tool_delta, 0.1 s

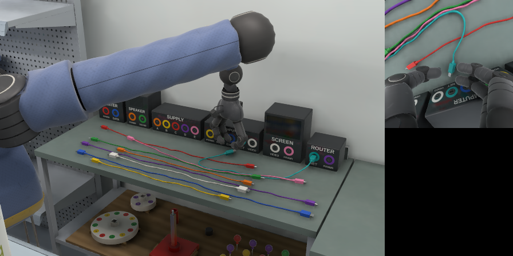R 117 777 1515, 0 100 1, -57 -1 82, 29, tips 0 -26 158, 15 25 160, -15 25 160. Base. Camera 824, -1 42 91, 100 2 0

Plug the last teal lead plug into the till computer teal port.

R515503491500499495503t500499500i500501500m500501500 B500500500
